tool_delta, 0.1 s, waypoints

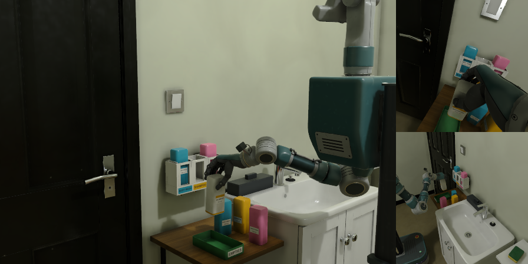R 51 396 1435, -52 85 1, -58 -36 73, 44, tips 15 17 124, 21 75 125, 4 76 125, -13 75 121, -27 73 109. Base. Camera 1384, 0 15 99, 100 1 0

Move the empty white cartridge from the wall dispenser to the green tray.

R480472558504500502486t499518497i500491498m500496499r500498500l500499500 B500500500
